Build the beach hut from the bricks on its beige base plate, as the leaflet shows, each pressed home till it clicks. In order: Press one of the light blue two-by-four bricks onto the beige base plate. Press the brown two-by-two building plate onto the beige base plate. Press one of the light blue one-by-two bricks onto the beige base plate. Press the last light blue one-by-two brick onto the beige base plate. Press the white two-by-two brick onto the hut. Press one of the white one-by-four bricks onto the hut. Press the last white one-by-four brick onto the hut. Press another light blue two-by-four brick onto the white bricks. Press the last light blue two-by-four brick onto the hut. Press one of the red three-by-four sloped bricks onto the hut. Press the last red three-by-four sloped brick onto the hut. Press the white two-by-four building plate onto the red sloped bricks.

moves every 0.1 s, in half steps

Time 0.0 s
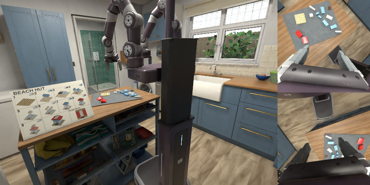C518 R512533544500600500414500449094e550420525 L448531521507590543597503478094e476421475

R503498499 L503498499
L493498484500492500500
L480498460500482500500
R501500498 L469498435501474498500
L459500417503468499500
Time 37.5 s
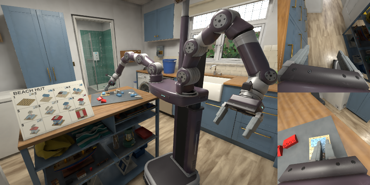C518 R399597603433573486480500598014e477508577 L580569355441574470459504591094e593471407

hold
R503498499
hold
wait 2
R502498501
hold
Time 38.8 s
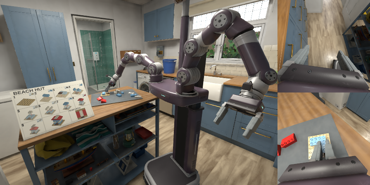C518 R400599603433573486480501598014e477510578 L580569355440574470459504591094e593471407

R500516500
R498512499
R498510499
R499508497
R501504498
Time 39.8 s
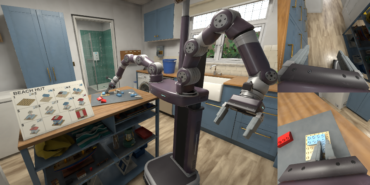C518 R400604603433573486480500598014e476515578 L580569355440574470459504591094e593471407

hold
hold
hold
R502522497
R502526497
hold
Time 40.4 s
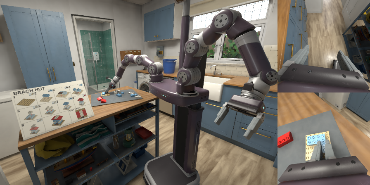C518 R400604603432572486480500598014e476516579 L581569355440574470459504591094e593471407

hold
hold
R502514497500500496500
R501504498501500498510
R501500498500500500507
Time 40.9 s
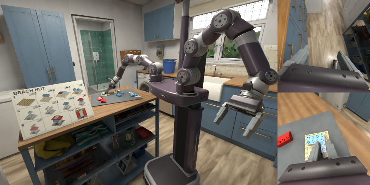C518 R400605603432572486480500598024e476515578 L580569355440574470459504591094e593471407

hold
hold
R503494499
R503478499
R505462499499502497503
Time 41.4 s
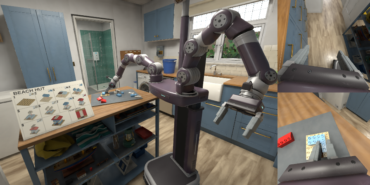C518 R400601603432572486480500598021e476513578 L580569355441574470459504591094e593471407

R535462495503508488500
R567470493503516479503
R581478493503524476500
R580490492501530479503
R574498493500532484500
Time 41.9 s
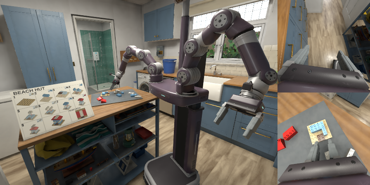C518 R418596601444583500502500600030e482496573 L580569355441574470459504591094e593471407

R573500495500534488500
R570500495501536491500
R569502494499536495500
R564504494499536497500
R561506495501536498503
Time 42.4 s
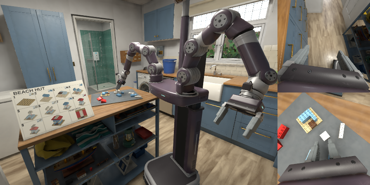C518 R436596600450585518535500594031e491489566 L580569355441574470459504591094e593471407

R559508495502536501500
R555510498502534504500
R546516497503532502500
R537520496503530502500
R521514496502518501500
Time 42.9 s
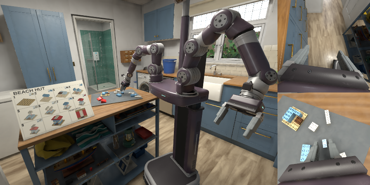C518 R449600599455582535561500579033e506497552 L580569355441574470459504591094e593471407

R505506499500506500500
hold
R499500502
hold
R499502502
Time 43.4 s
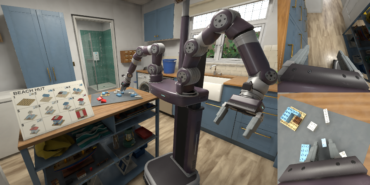C518 R449600599456583535562500578033e507498550 L580569355440574470459504591094e593471407

R491514507
R484526511
R485528510
R489522507
R495510504
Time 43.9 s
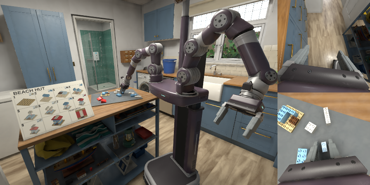C518 R446606602456583535562500578033e504504553 L580569355440574470459504591094e593471407

hold
R500498500
R498498499500500500474
hold
R500500500
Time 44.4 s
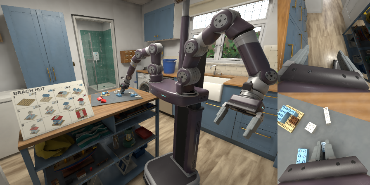C518 R446606602456583535562500578014e504504553 L580569355440574470459504591094e593471407

hold
R500498500
R500486500
R496472500500496500500
R481462496500484500500
R465460493500472500500
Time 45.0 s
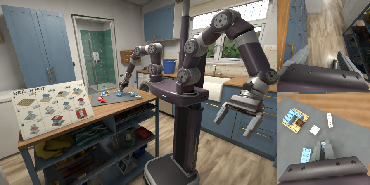C518 R443599601453582532555499583014e502498555 L580569355440574470459504591094e593471407

R449468488498468499500
R439478485498466499500
R436486483499466502500
R436488483499466502500
R438490484499466502500
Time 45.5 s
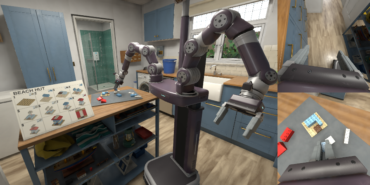C518 R426594597446583515526500597014e489489563 L580569355440574470459504591094e593471407

R436494483499466502500
R435496484499466502500
R435498484499466502500
R435500484501466503500
R439502485501466503500
